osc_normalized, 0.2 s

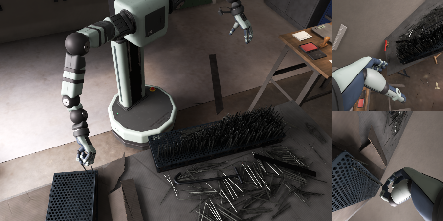R 411 -709 194, 21 -79 -58, 95 29 -5, 0, tips 16 32 91, 16 44 92, 6 37 55, -8 35 49. L 504 220 409, 0 0 -100, -100 0 0, 81, tips 13 10 103, 18 -89 104, 3 -89 105, -11 -90 102. Base. Camera 987 -880 1161, -42 49 -76, 73 68 4

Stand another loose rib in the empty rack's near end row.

[-0.007, 0.012, -0.037, 0.000, 0.000, 0.000, 1.00, 0.000, 0.000, 0.000, 0.000, 0.000, 0.000, 0.000, 0.000, 0.000, 0.000, 0.000, 0.000, 0.000, 0.000, 0.000, 0.000, 0.000, 0.000, -1.00, 0.000, 0.000, 0.000, 0.000, 0.000, 0.000, 0.000, 0.000, 0.000, 0.000, 0.000, 0.000, 0.000, 0.000, 0.000]
